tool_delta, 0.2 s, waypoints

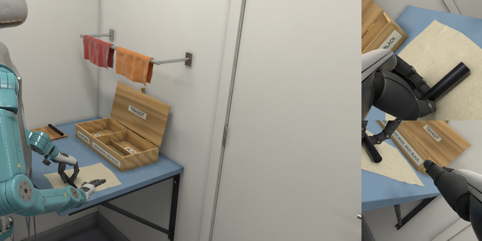R -270 856 1253, 13 91 39, 28 -42 87, 30, tips 56 104 75, 26 143 97, 4 154 102. L -398 858 1429, 3 100 3, -81 4 -58, 12, tips 15 -33 124, 19 -59 125, 4 -59 125. Base. Camera 1675, 3 36 93, 100 -9 0

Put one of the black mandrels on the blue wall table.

R500500500501501500501t500500500i500500500m500499501 L500500502500500500489t501473489i501517493m501510495 B500500500
